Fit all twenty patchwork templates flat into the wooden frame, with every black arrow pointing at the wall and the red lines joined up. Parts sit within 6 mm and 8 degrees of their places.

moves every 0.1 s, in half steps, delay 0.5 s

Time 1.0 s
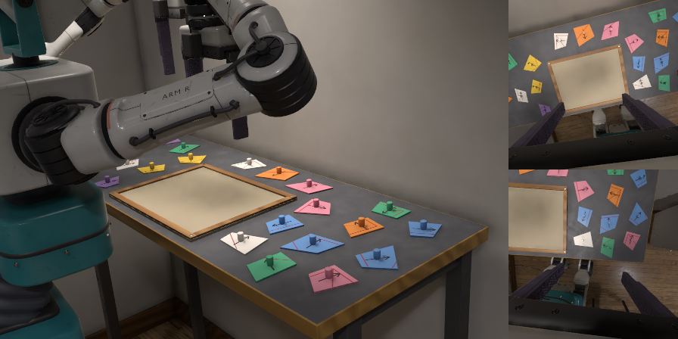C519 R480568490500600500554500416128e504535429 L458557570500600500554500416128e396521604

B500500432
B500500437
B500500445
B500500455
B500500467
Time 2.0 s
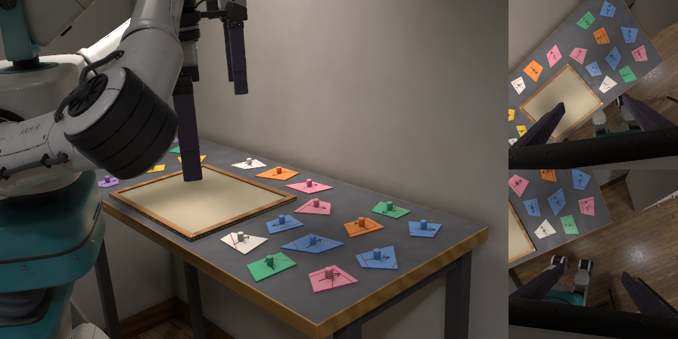C519 R471568447500600500510500401128e465535382 L488557528500600500510500401128e449521586

B452500500
L496498500 B445500500
B442500499
B442500499
B446500500
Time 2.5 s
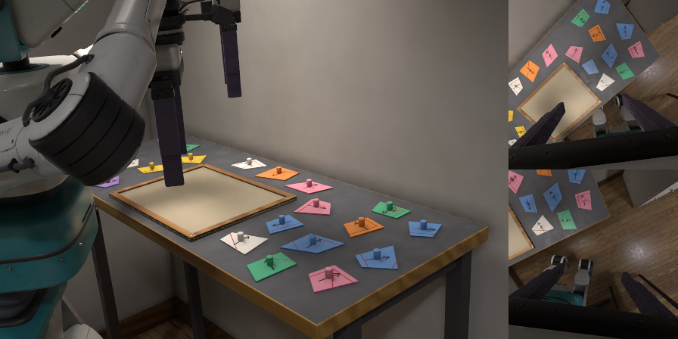C519 R464568445499600500508500400128e457535379 L483558526499600500508500400128e448521584

B454500500
B465500500
B478500500
B492500501
B500500508
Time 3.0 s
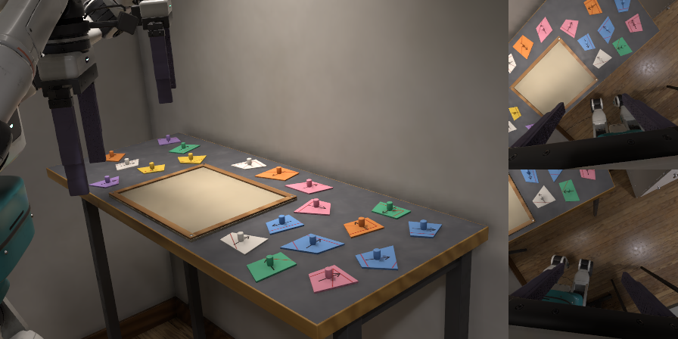C519 R433568443500600500508500400128e427535377 L451557523500600500508500400128e418521581

B502500521
R501500503 L499500502 B500500535
B499500548
L498500503 B499500558
R502500501 B500500565
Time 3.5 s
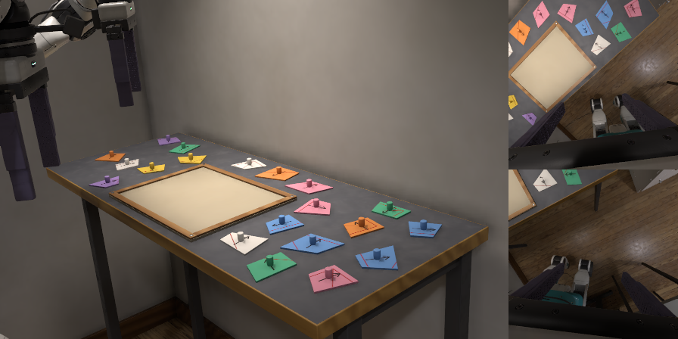C519 R419568442500600500508500400128e410535375 L437557522500600500508500400128e401521580

B500500569
B500500570
B500500567
B500500561
B499500553
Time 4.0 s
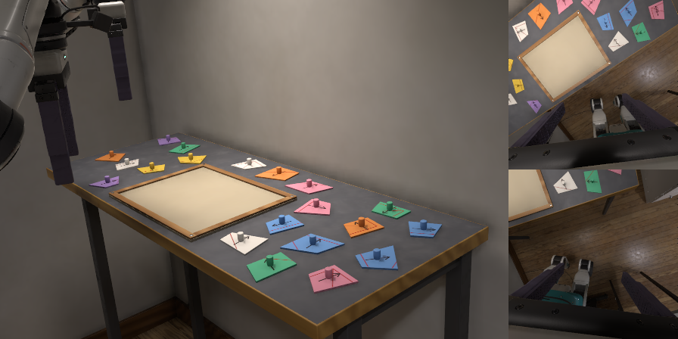C519 R425568457500600500525500403128e426535388 L429557539500600500525500403128e386521589

B500500541
B500500528
B500500513
R499500497 L502500497 B504500503
R499500497 B514500499
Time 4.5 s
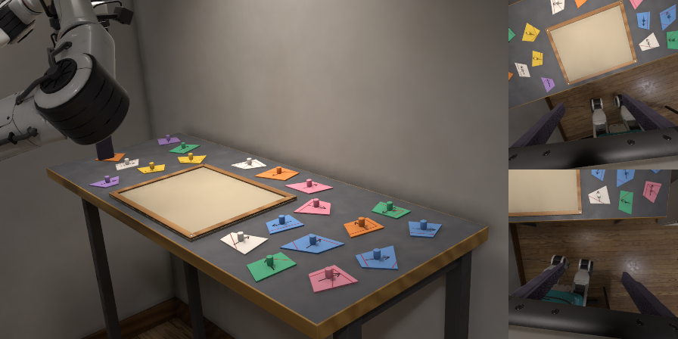C519 R429568481500600500549500413128e447535415 L411557561500600500549500413128e356521599

B527500499
B539500500
L504502505 B548500500
B555500500
B560500500
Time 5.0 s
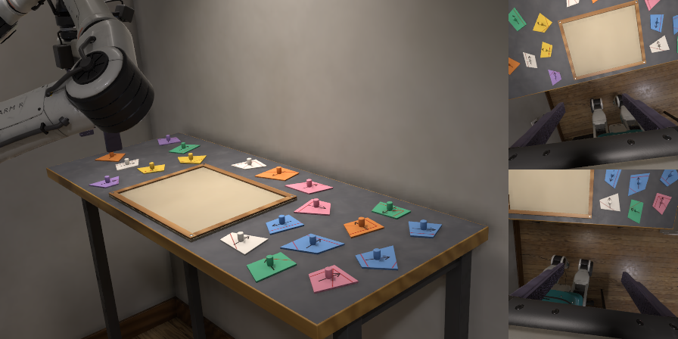C519 R429568488500600500555500417128e453535425 L406557567500600500555500416128e346521600

B562500500
B561500500
B557500500
B550500500
B541500500
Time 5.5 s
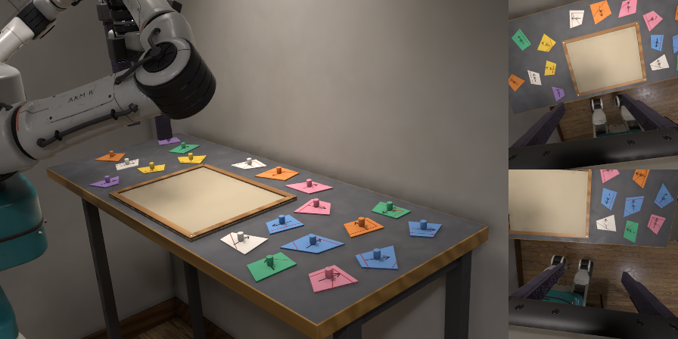C519 R450568501500600500555500416128e472535437 L428557581500600500555500416128e365521612

B531500500
B520500500
hold
hold
hold
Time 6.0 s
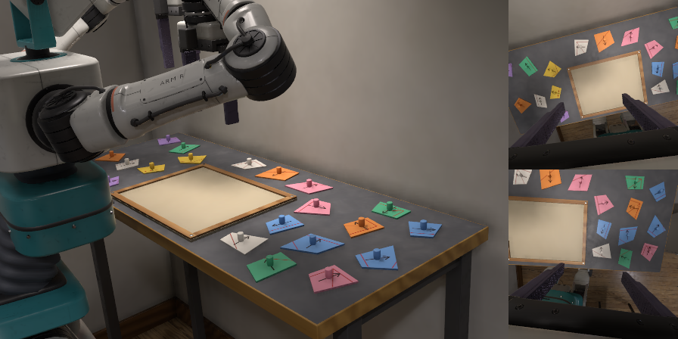C519 R477568519500600500555500416128e499535455 L454557598500600500555500416128e392521630

hold
hold
hold
hold
R499512497500500500460e497498489
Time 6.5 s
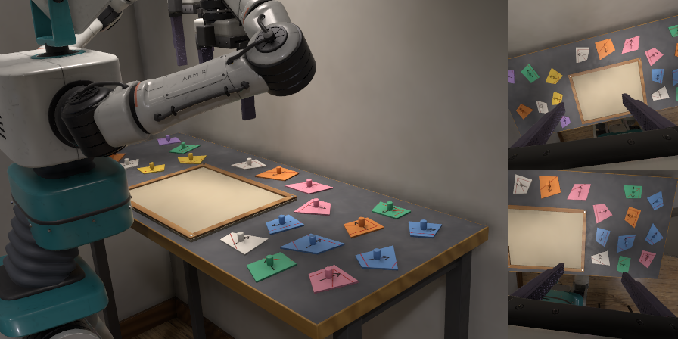C519 R482568523500600500555500416128e507535460 L460557602500600500555500416128e400521635

R501530494500500500460e493496475
R501556487500500500460e490498457
R501580482e487504446
R500600479e492526449
R500614477500500500460e498548455
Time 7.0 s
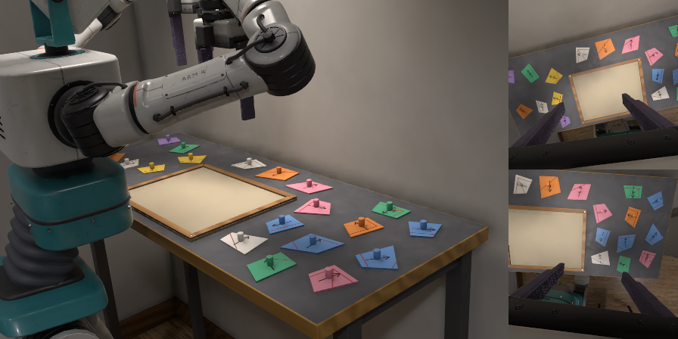C519 R482568523500600500555500416128e507535460 L460557602500600500555500416128e400521635

R499620474500500500460e497554457
R501618475500500500460
R501608478502500501479
R499594481
R498572487
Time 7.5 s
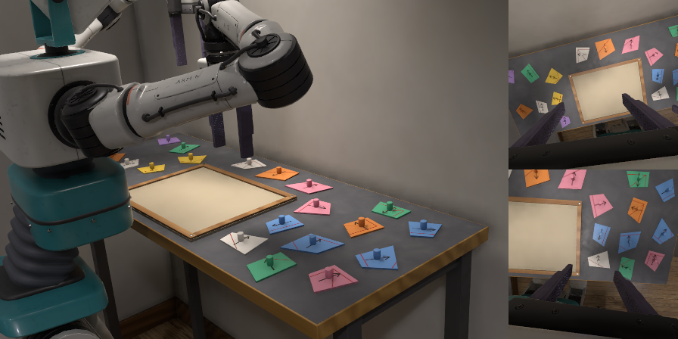C519 R483590518500600500555500416083e504537449 L460557602500600500555500416128e400521635

R500550493
R500524496
R501506498
R500500500
hold
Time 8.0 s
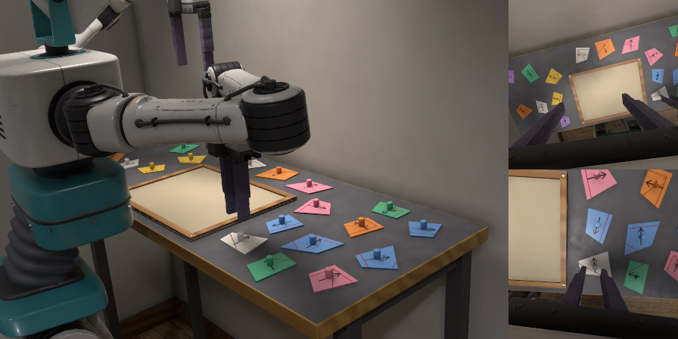C519 R483620512499600500555500416032e503552440 L460557602500600500555500416128e400521635

hold
R502510501
R502520501
R500522500
R500518500
R500514500
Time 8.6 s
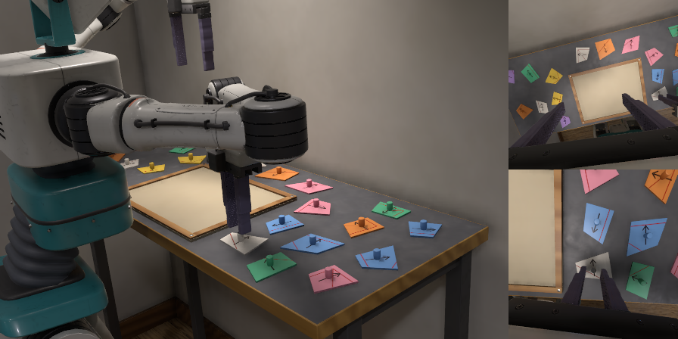C519 R483624512500600500555501416032e502555439 L460557602500600500555500416128e400521635

R500510500
hold
hold
hold
R500500500500500500468 L500500500500500500460
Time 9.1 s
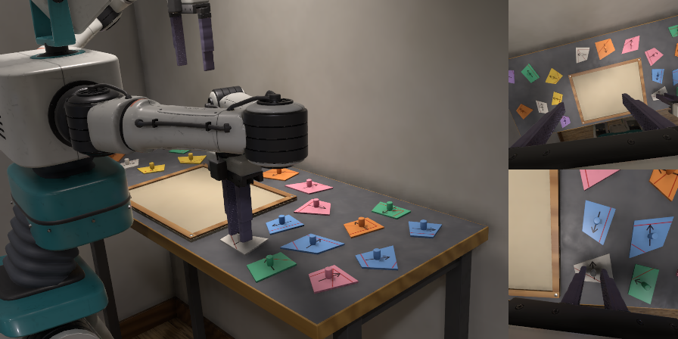C519 R483629512499600500555501416032e503556439 L460557602500600500555500416128e400521635

L500500500500500500460
L500500500500500500460
hold
L500500500500500500460
L500500500500500500460
L500500500500500500460
L500500500500500500466
hold
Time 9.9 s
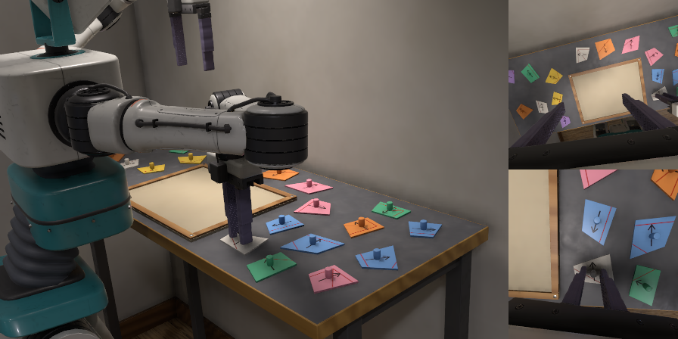C519 R483630512499600500555501416020e503557439 L460557602500600500555500416127e400521635

hold
R500490500 L498506503
R500474500 L496516511e483496506
R497462505 L491534527e465490512
R490460517 L486554545e450494519
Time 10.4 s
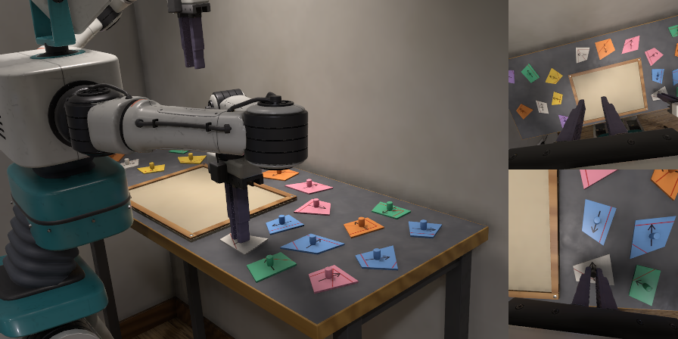C519 R483630512499600500555501416011e503557439 L460557602500600500555500416032e400521635

R483464538498504499500 L481572561e445510528
R471472562498508499500 L478586570e447534536
R462482582500508500500 L475594576e450550538
R454490596502510501500 L474596577e453554533
R450494603502512501500 L475594576
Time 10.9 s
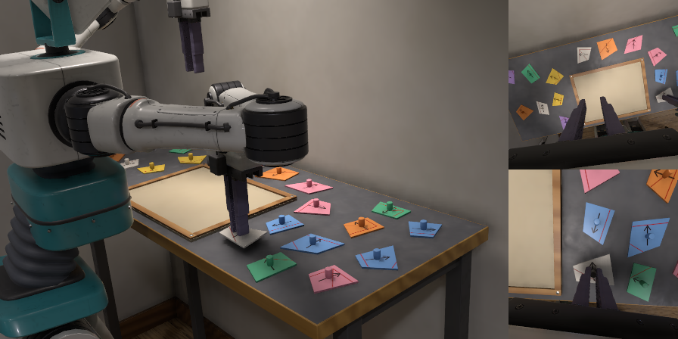C519 R482625512499600501555501416011e503555439 L459561605500600500555500416032e396520637

R449496605502510501500 L477594577
R453502598502510501500 L477594577
R458510584503510499500 L475596576
R469520563503506499500 L476592569
R482530540502504501500 L481584561
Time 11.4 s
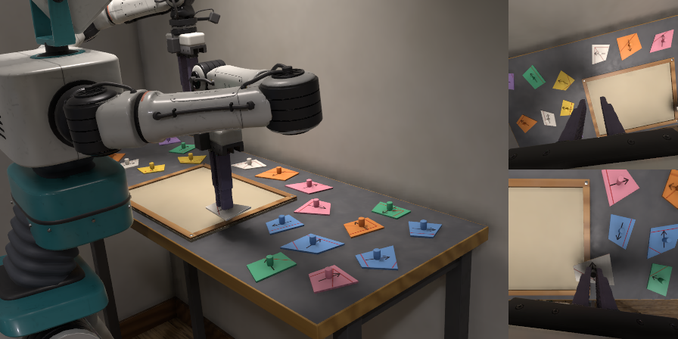C519 R474618530500600499549500413011e510551465 L453585624500600500555500416032e382530646

R491534520 L486570545
R498528508 L490552529
R500518500 L495532516
L499514506
hold
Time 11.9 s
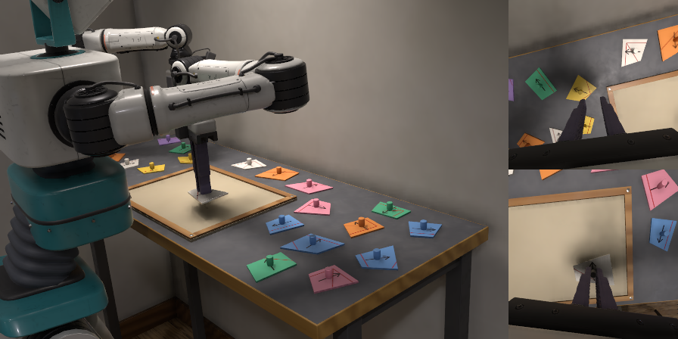C519 R462620555500600499541499409011e507551496 L446612645500600499555500416032e371544651

R500500500
hold
hold
L501506498
R500502500 L501512498
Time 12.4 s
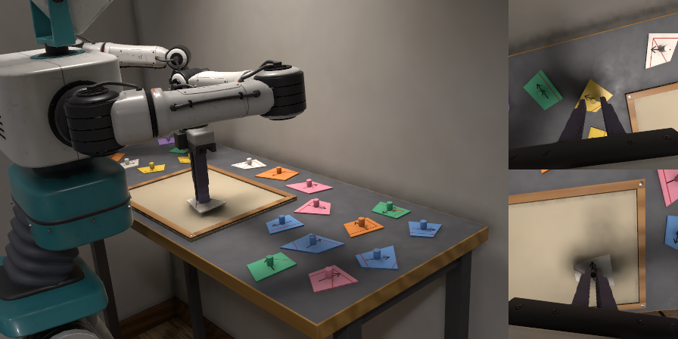C519 R461626558500600500540500408011e507555498 L444625652500600500555500416032e369549652

R502506501 L498516499
R502506501 L500516500
R500506500 L500516500
R500508500 L500512500
R500508500 L500508500
L500506500
hold
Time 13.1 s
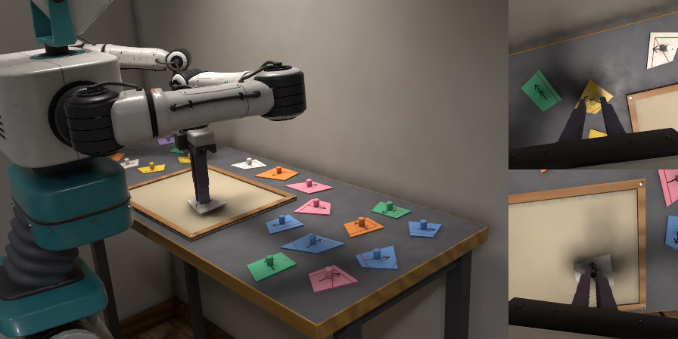C519 R461627558500600500540500408011e507555498 L444627652500600500555500416032e369550652

hold
hold
R500502500500500500521 L500500500500500500468
hold
hold
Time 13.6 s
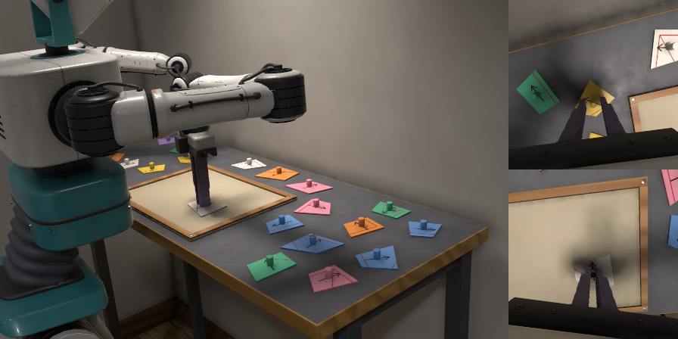C519 R461628558500600500540500408011e507556498 L444630652500600500555500416032e369551652

hold
R500500500
hold
R500492500 L500490500
R500480500 L500474500
R505472496 L502462492500502500500
R511472488 L504460481500506500500
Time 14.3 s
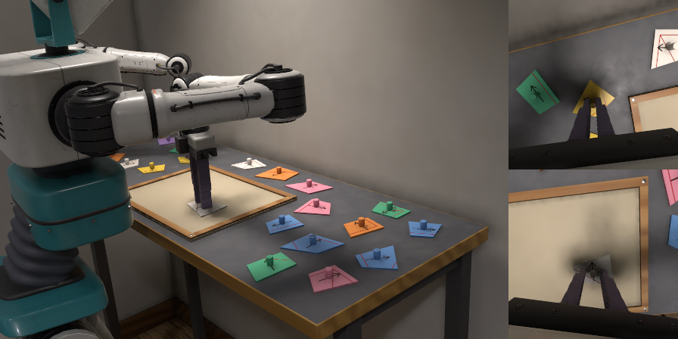C519 R461629558500600500540500408032e507556498 L444630652500600500555500416012e369551652

R526476476 L510466462500516500500
R542482459500502500500e514480439 L517472438500526500500
R558488443e515486418 L523482416499532502500e533480496
R568492433 L525490401499538502500
R573498429 L529494394500542500500
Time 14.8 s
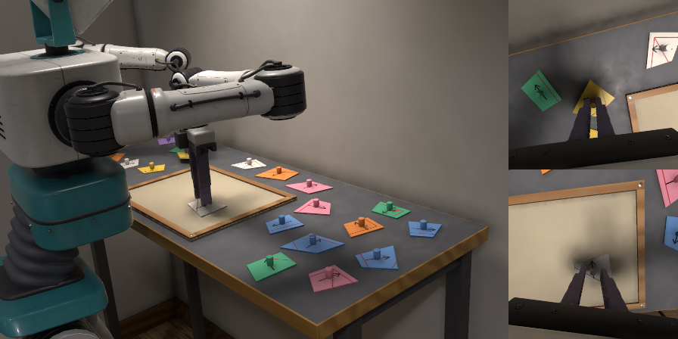C519 R461625557500600500540500408032e507554498 L444625652500600500554500416012e369549652

R573500429498502499500 L528496391500544500500
R573500429 L528498391498544499500
R573500429 L528498391498542499500
R573500429498502499500 L527498393497542501500e576488472
R574500427 L527500393499542502500
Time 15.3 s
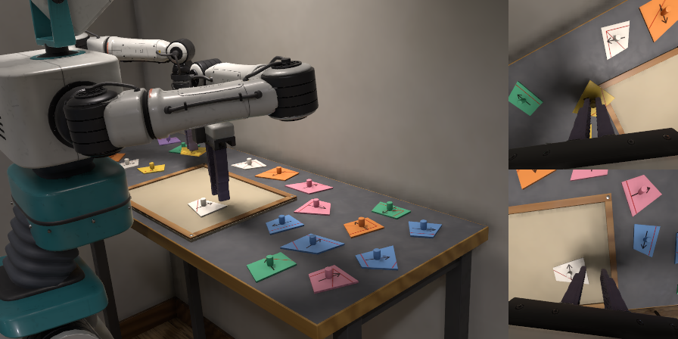C519 R474620545500600501539501408032e510551478 L449618633500600500531500405012e376545651

R574502427 L526504402500540500500
R575502430500502500500 L524512414498534499500
R569504436 L518520437498526499500
R558510443 L511528460498516499500
R543516458e480498470 L505530480498508499500
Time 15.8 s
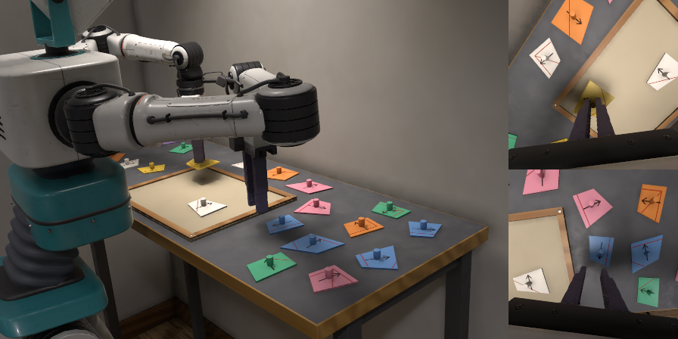C519 R494620525500600500538501408032e507553450 L456618603499600500489500401012e395543646

R528518475498502499500 L501528494
R515512486 L499520497
R506506494 L500508500
hold
hold
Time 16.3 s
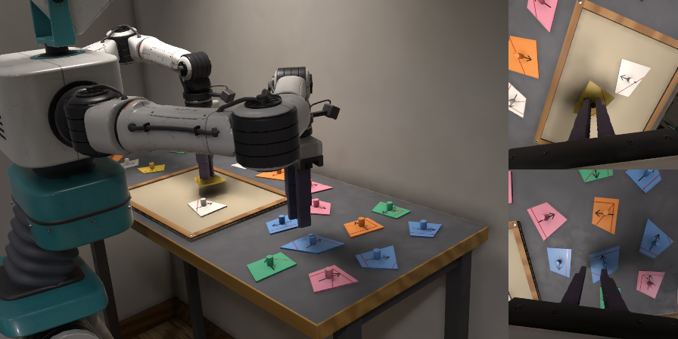C519 R514622506499600501537501407032e499555432 L462622582499600500461500408012e412545637

hold
R500500500
R500504500
R502510501 L498502499
R502514501 L498504499
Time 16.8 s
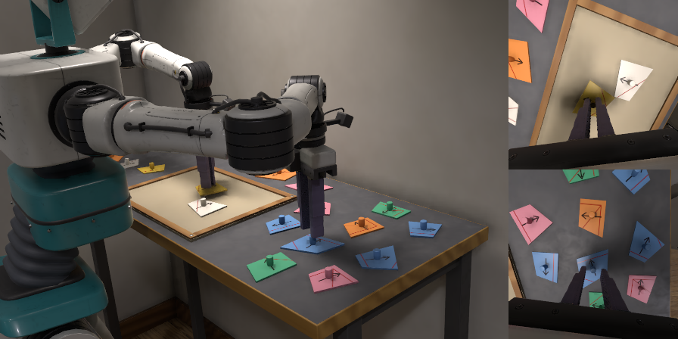C519 R518624502499600500536500407032e497555430 L462626581500600500460500408012e413547637

R500516500 L500506500
R500516500 L501506498
R500514500 L501508498
R500512500 L500508500
R500508500
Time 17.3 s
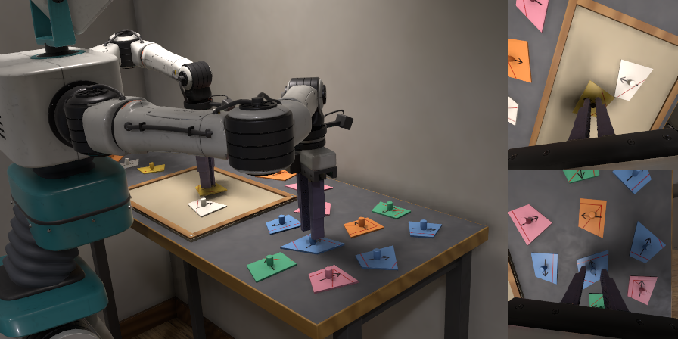C519 R518626502500600500536500407032e497555430 L462626581500600500460500408012e413547637

R500504500 L500502500
hold
hold
R500500500500500500468 L500500500500500500520
hold
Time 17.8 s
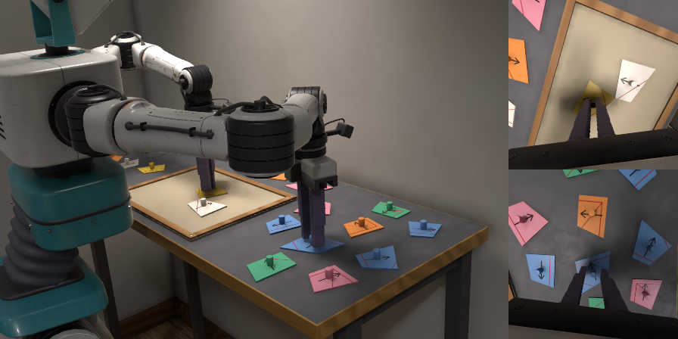C519 R518630502500600500536500407032e497556430 L462628581500600500460500408012e413548637

hold
hold
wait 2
R500496500
R500482500 L500488500
R499468502 L499476502
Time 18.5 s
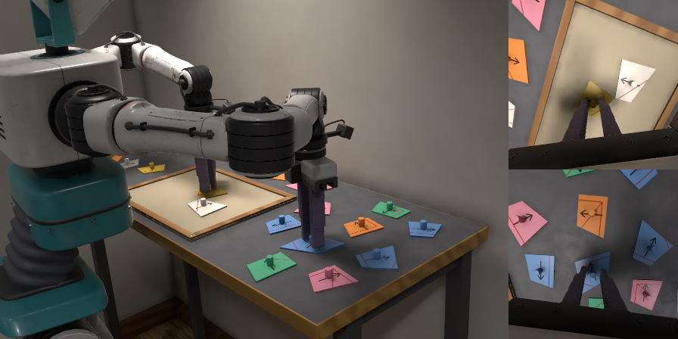C519 R518630502500600500536500407020e497556430 L462628581500600500460500408032e413548637

R494462510 L493472508500498500500
R486462524 L485474514500494500500
R474468550500502500500 L473478531500488500500e462480522
R464478571500504500500 L461484544500482500500
R454486589500504500500 L450492554500478500500
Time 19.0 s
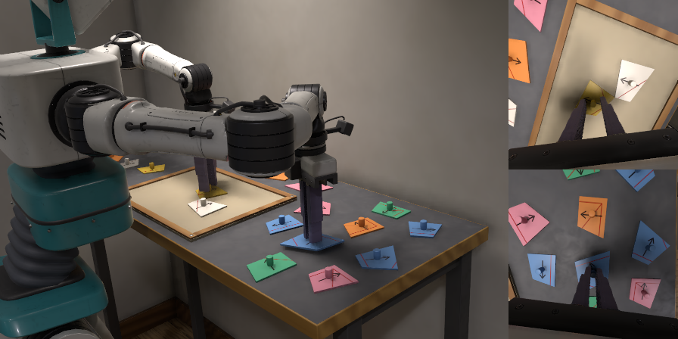C519 R518627502500600500536500407012e497556430 L462627581500600500461500408032e413548637

R448492599500504500500e538488591 L444496562499476502500
R444496602500504500500e533486600 L442498566499476502500
R444498602502504501500 L440500565502474501500
R446498603502504501500 L441500563502474501500
R446498603502506501500 L441500563501474503500
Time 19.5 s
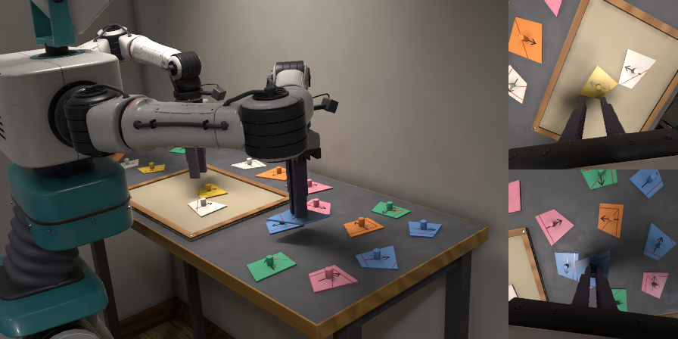C519 R511619515500600500534500406012e502554438 L455621589501600500471500404032e404543641

R446498603 L443502564499474502500
R446498603503504499500 L443500564500474500500
R446500603503506499500e480494611 L440500565502476501500e410510497
R446500603e471492606 L441500563502476501500e413510491
R446498603503504499500 L443500564500474500500e417518484
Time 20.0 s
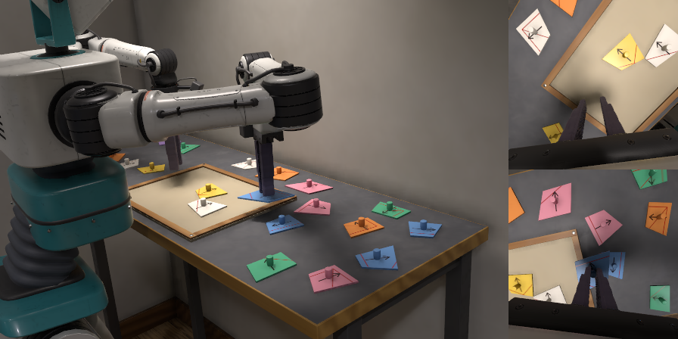C519 R496618544500600499530499405012e510551467 L438620607500600500495500400032e380545650

R447498601503504499500 L443500564499474502500e419518481
R447498601503504499500 L443500564501474503500
R449500600503504499500 L443500564502474501500
R454508589503504499500 L442502566502476501500
R463516573 L441504563502476501500
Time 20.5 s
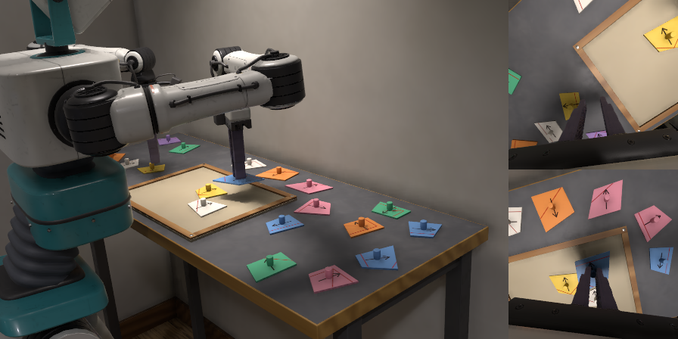C519 R481618572500600499526499403012e506550499 L422620625501600500520500402032e353549651

R477526552503502499500 L449508553500478500500
R488532530 L458512545502482501500
R496530514 L473516531502486501500
R501524503500500500500 L485516519
R503514499 L492510509502496501500
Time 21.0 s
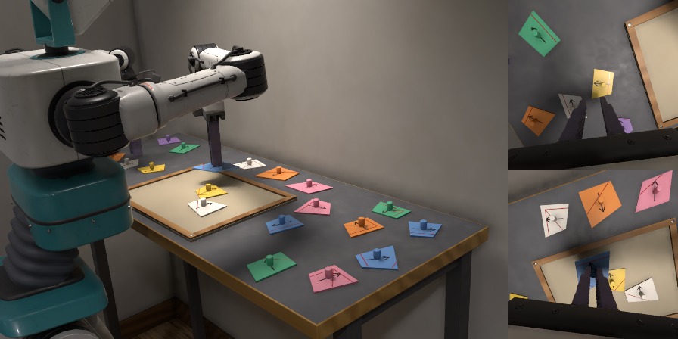C519 R466619599500600500522500402012e491551526 L406621643500600500543500410032e332555644

hold
L500500500500500500500
hold
hold
R500500500 L501506498
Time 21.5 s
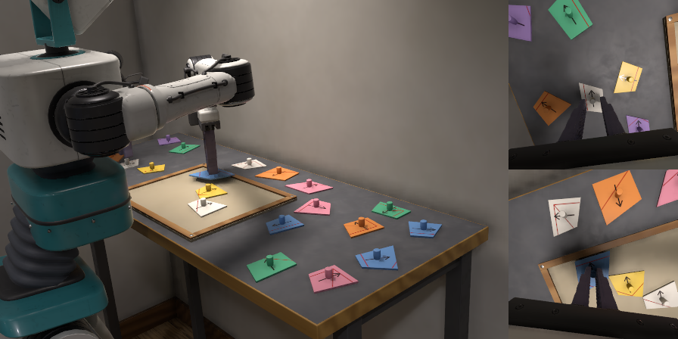C519 R463626604500600500521500402012e484555532 L397624652500600500555500416032e323558639

R500502500 L501512498
R500504500 L500516500
R500506500 L500518500
R500506500 L500516500
R500508500 L500512500
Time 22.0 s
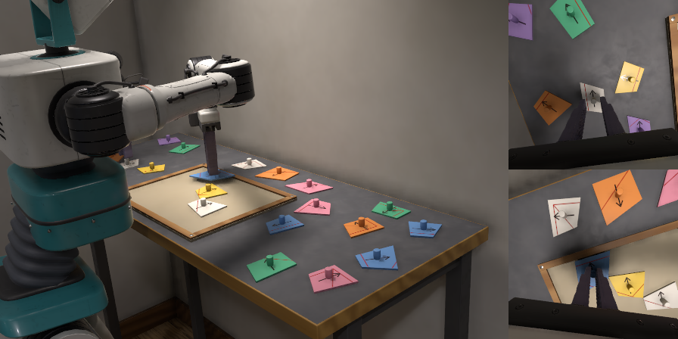C519 R463626605500600500521500402012e484555532 L397625652500600500555500417032e323558639

R500506500 L500508500
R502504501 L500506500
hold
hold
hold
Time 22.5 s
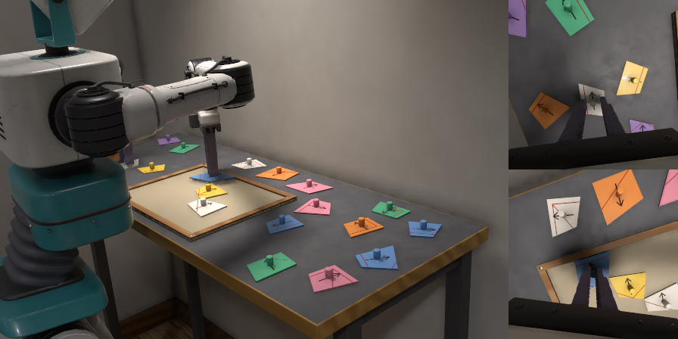C519 R464628605500600500521500402012e484556532 L397629652500600500555500416032e323558639

R500500500500500500520 L500500500500500500468
hold
hold
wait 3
R500494500 L500490500
R500482500 L500474500
